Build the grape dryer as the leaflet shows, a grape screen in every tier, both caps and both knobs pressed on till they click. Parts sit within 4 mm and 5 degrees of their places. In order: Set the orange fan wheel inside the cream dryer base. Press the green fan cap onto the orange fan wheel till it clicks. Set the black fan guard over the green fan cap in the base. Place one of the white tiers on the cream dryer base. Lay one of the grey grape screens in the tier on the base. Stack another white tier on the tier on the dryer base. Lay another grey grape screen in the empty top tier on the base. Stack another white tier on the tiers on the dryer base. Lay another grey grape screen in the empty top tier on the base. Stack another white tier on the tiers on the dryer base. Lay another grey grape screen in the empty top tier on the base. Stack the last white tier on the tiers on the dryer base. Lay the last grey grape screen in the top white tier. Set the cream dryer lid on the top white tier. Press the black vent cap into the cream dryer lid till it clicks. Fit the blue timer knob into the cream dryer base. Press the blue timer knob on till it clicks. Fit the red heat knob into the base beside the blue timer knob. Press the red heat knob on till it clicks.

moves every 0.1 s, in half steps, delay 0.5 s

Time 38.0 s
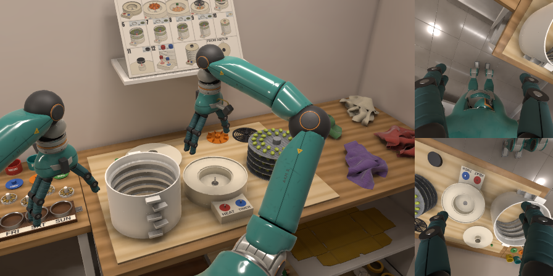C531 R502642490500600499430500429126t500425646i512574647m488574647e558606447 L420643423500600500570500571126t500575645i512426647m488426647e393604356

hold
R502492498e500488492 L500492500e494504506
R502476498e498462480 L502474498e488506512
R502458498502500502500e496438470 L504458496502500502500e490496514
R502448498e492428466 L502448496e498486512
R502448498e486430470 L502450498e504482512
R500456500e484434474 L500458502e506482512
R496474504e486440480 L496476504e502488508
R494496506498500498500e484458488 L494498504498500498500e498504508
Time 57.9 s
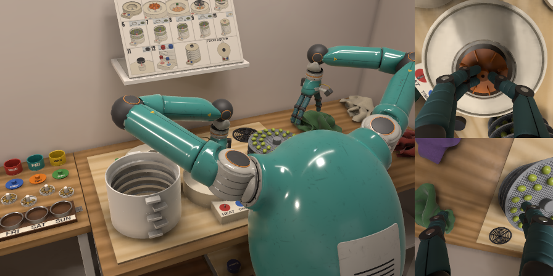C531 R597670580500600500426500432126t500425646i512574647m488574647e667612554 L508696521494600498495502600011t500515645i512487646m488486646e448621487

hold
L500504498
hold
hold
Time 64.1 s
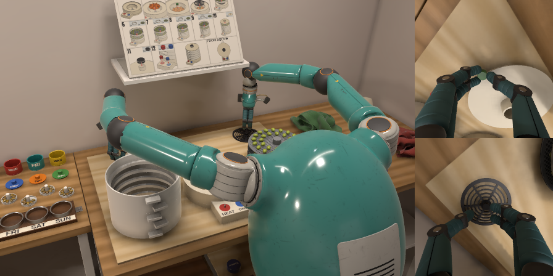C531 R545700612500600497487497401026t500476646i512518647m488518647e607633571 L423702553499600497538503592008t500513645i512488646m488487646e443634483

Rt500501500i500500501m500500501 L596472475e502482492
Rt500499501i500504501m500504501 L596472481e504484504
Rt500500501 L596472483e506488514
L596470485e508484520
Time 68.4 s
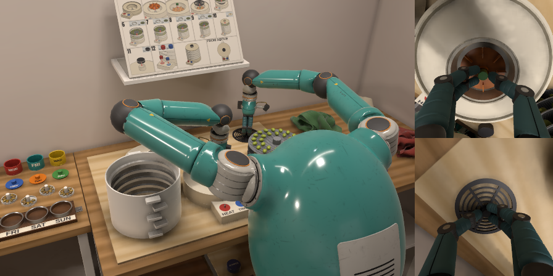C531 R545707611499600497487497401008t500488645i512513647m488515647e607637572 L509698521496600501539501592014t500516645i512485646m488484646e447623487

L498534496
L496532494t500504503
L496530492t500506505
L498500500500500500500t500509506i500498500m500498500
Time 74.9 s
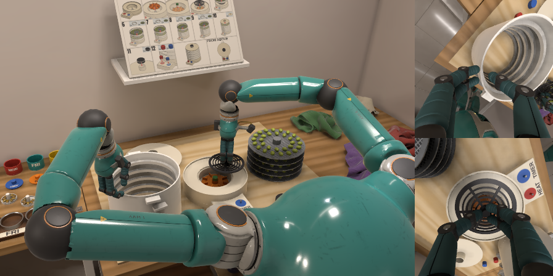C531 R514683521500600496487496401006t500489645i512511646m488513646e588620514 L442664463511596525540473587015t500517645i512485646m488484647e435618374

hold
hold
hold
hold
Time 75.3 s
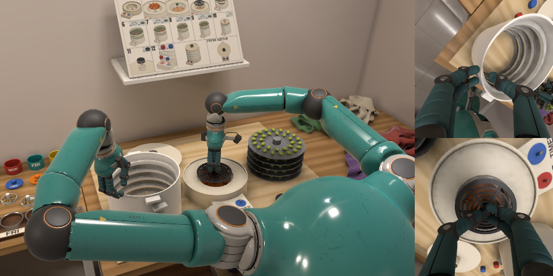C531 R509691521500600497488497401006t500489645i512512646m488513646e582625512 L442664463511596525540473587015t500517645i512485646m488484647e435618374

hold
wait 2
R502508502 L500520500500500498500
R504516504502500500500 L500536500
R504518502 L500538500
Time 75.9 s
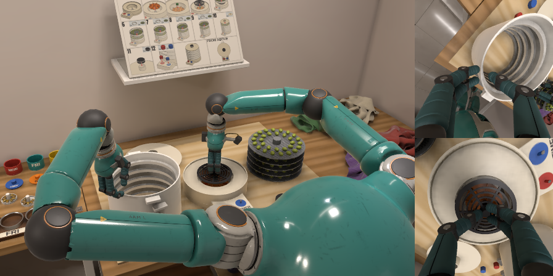C531 R509691521500600497488497401006t500489645i512512646m488513646e583625512 L442664463511596525540473587015t500517645i512485646m488484647e435618374

R502514500t500505498i500497499m500496499 L500528502t500497500i500504500m500504500
R500510500t500502500i500499500m500499500 L500518500t500496500i500505500m500505500
R500506500t500499500i500501500m500501500 L500508500t500496500i500505500m500505500
Rt500498500i500502500m500502500 Lt500496500i500505500m500506500
R500498500t500500499i500500499m500499500 Lt500496500i500505500m500505500
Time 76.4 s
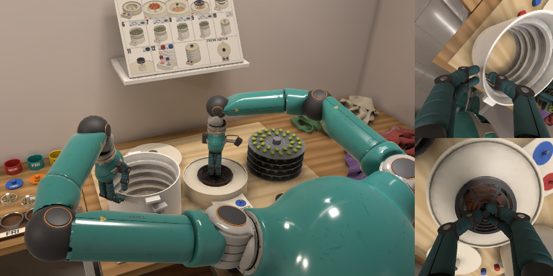C531 R509693521500600498488498401006t500489645i512512646m488513646e583626513 L442669463512596525540473587015t500517645i512485646m488484647e435618374

R500478500500498500500t500499500i500501500m500501500 Lt500496500i500505500m500506500
R506454504500496500500t500493500i500506500m500506500 Lt500496500i500505500
R534450522500486500500t500485500i500514500m500514499 Lt500494497i500505497m500506497
R562460539500474500500t500488500i500512500m500511500 L500496500t500480489i500515492m500516491
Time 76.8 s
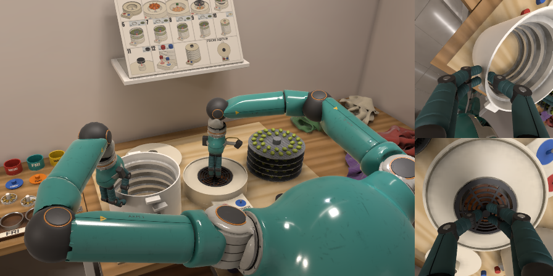C531 R509695521500600498488498401008t500488646i512513647m488514647e583627513 L442672463512596525540473587006t500513645i512489647m488489647e435618374

R579470549500470500500i500506500m500505500 L504472502t500469479i500523486m500525485
R583476551502468500500 L510448506t500468477i500525485m500526484
R583478549502468500500 L542458524t500467477i500525485m500526484
R583478549500468498500 L577478545502498500500t500468477
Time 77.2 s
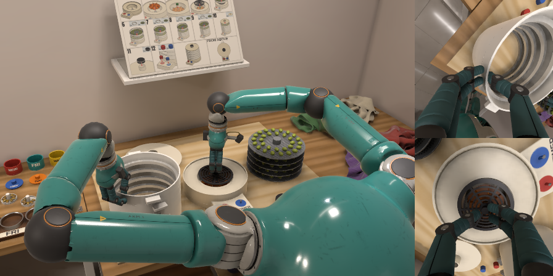C531 R512687523500600498493498400021t500481646i512518647m488520647e587623514 L442672463512596525540472587000t500510646i512494647m488493647e435618374

R583476553500468498500 L595492557
R581474551500470500500 L595496557m500526485
R581474549500470500500e562488499 L595498555500498498500e495492586
R581474549500468498500 L593496555
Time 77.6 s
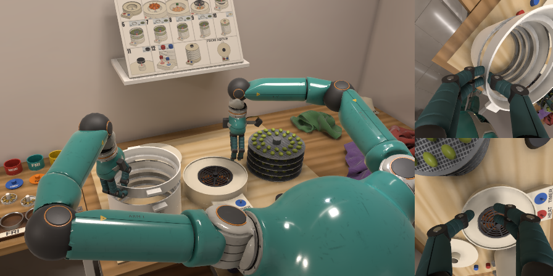C531 R530681534499600499517499401034t500474646i512525647m488525647e603621518 L446665465512596525540473588000t500508644i512495645m488495646e434618377

R581474549502468498500 L595498555
R577482547502470500500 L595504555502498498500
R554504533500478500500 L593518553
R530522520500488500500 L585536549502498500500
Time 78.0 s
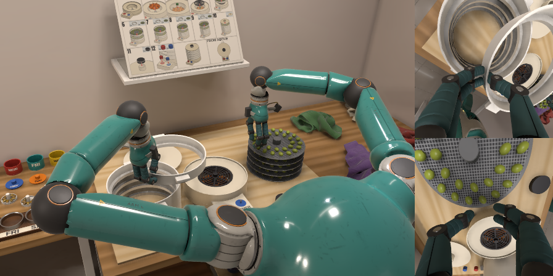C531 R546676544499600499537499407034t500474646i512525647m488525647e615620519 L464664476511596525539473588000t500508644i512495645m488495646e432618390

R512518508 L562564537e521514574
L542582526e513522550
L522578512502498498500
L506560502
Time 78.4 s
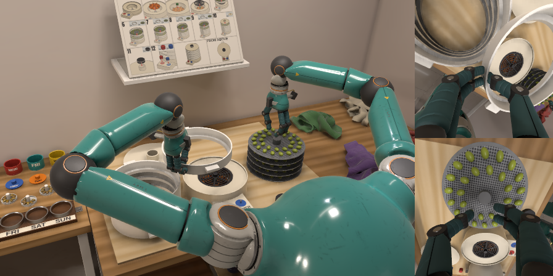C531 R564672555500600499558500419034t500474646i512525647m488525647e629619518 L488665489511596525537473589000t500508644i512495645m488495646e435616417

L500532500
R500500500500498500500 L500508500
R500500500
hold
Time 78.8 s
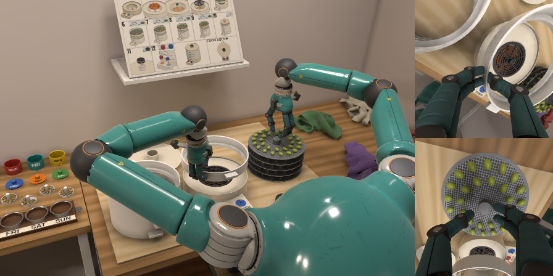C531 R565675556499600500560500420034t500474646i512525647m488525647e630620518 L498679495510596525537473589000t500508644i512495645m488495646e438619428

hold
hold
hold
hold
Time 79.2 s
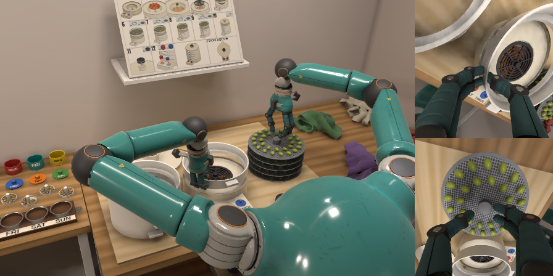C531 R565675556500600500561500420034t500474646i512525647m488525647e630620518 L498685496511596525536472589000t500508644i512495645m488495646e438623430

R500518500 L498512500500504500500
R500534500500500498500 L496526500500506502500
R500538502 L498528502
R498528502t500504500i500496500m500496500 L500520502t500475484i500519490m500520489
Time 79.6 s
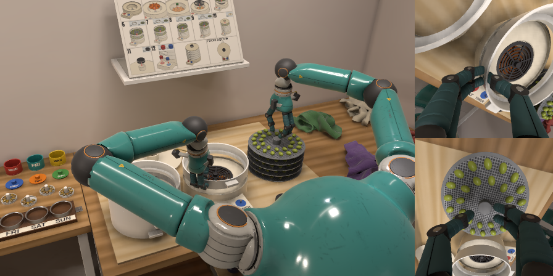C531 R565675556500600500561500420034t500474646i512525647m488525647e630620518 L498685496511596525536472589000t500508644i512495645m488495646e438623430

R500516500t500505500i500495500m500495500 L500512500t500491496i500507497m500507497
R500506498t500505500i500495500m500495500 Lt500501500i500499500m500499500
Rt500505500i500495500m500495500 L500504500t500502500i500498500m500498500
Rt500502500i500495500m500495500 L500504500t500502500i500497500m500497500
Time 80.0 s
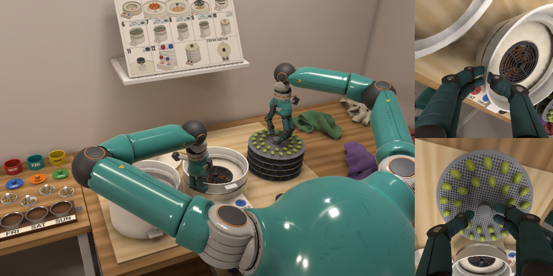C531 R565680556500600500561499420034t500474646i512525647m488525647e630623519 L497690496510596525539473588000t500508644i512495645m488495646e438625431

Ri500499500m500499500 Lt500503499i500496500m500496500
Rt500505498i500498499m500497499 L500496500t500506500i500492500m500492500
Rt500508497i500496498m500495498 L500472500i500493501
R498498500t500509497i500494498m500493498 L496446498t500503501m500495501
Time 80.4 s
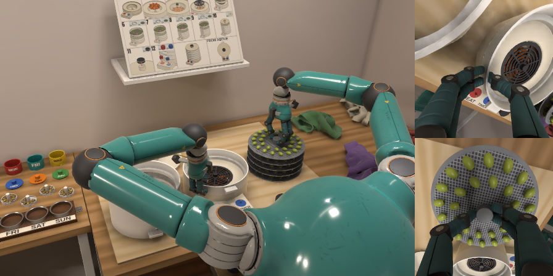C531 R565683556500600500561499420024t500479646i512520647m488520647e630624519 L498691496510596525539473588000t500511645i512493646m488494646e437626431

R488480494 L482430484
R474466484t500509497i500494498m500493497 L464424468500502500500e487462442
R446470465502500500500m500492497 L443432453
R421486449 L429450447
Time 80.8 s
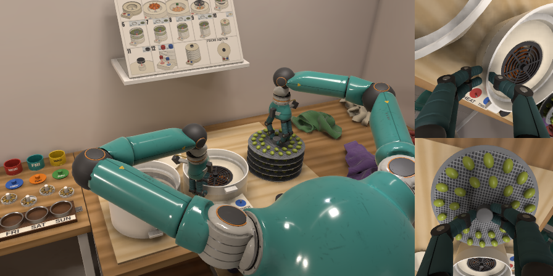C531 R565683556500600500561499420023t500479646i512519647m488520647e630624519 L498691496511596525539473588009t500515645i512488646m488488646e437626431

R407494443 L419468447498502500500
R407498443e430490497 L413480449
R409496443 L409490451500502500500
R409494441 L407496453
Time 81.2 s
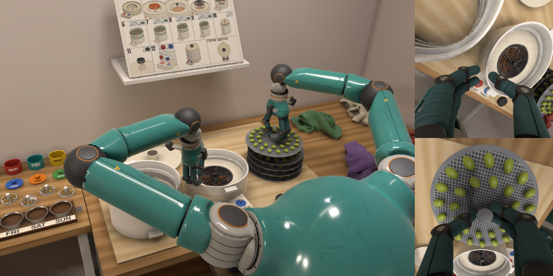C531 R559678552500600500560500420022t500480645i512519646m488519647e626621519 L490674490511596525539472588015t500517645i512485647m488485647e435618418

R407494441 L407500453500502500500
R407494443500500502500 L405500455
R411494445 L409500455500502500500
R415498445 L413504455
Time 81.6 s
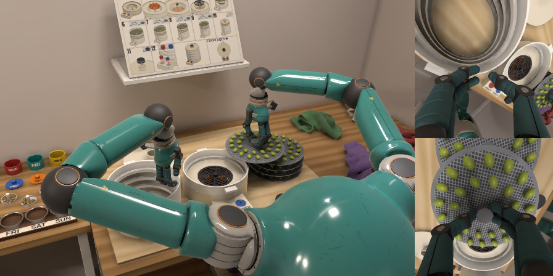C531 R541677541501600500561500420022t500480645i512519646m488519647e614620519 L474669479511596525540473587015t500517645i512485647m488485647e432617402

R438512461 L440516467
R464524476 L466526482
R486520492 L486520494
hold
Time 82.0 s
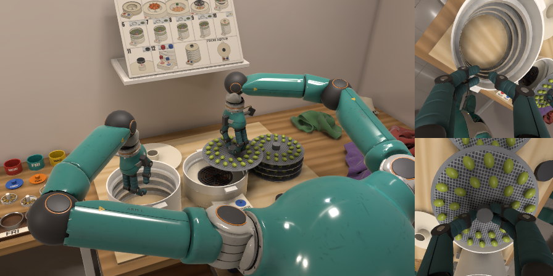C531 R518676527500600500560500420022t500480645i512519646m488519647e592619515 L451668468512596525541472587015t500517645i512485647m488485647e434618379

hold
hold
hold
hold
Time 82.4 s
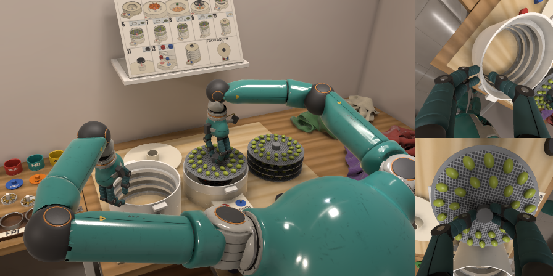C531 R509679521500600500560500420022t500480645i512519646m488519647e583621511 L441672463512596525542472587015t500517645i512485647m488485647e435618374

hold
R500510500498500498500 L500510500
R502524500498498498500 L502520502
R502534500 L502526502
R500536502 L500526500
R500532500 L500522498
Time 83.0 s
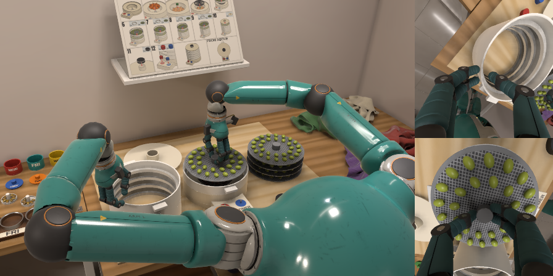C531 R509680521500600500560500420022t500480645i512519646m488519647e583621511 L441672463512596525542472587015t500517645i512485647m488485647e435618374

R500528498t500506498i500495499m500495499 L500518500t500496500i500504500m500505500
R498518498t500502500i500498500m500498500 L500510500t500495500i500505500
R500508500t500499500i500501500m500501500 L500506500t500495500i500505500m500506500
Rt500498500i500502500m500502500 Lt500495500i500505500m500506500
